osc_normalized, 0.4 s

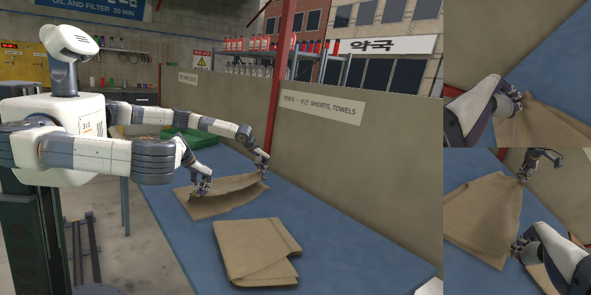R 487 92 112, 2 -4 -100, 86 51 0, 0, tips 13 38 125, 21 51 126, 2 49 126, -13 47 122, -27 49 110. L 765 367 94, 2 -5 -100, -94 -35 0, 0, tips 15 -38 125, 22 -52 126, 6 -52 127, -13 -47 121, -27 -49 110. Base. Camera 550 -807 580, 1 95 -30, 100 2 8

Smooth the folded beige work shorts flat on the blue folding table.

[0.047, -0.082, -0.176, 0.000, 0.000, 0.000, 0.99, 0.000, 0.000, 0.000, 0.000, 0.000, 0.000, 0.000, 0.000, 0.000, 0.000, 0.000, 0.000, 0.000, 0.000, 0.000, 0.040, -0.066, -0.138, 0.079, 0.032, -0.001, 1.00, 0.000, 0.000, 0.000, 0.000, 0.000, 0.000, 0.000, 0.000, 0.000, 0.000, 0.000, 0.000, 0.000, 0.000, 0.000, 0.000, 0.000, 0.000]
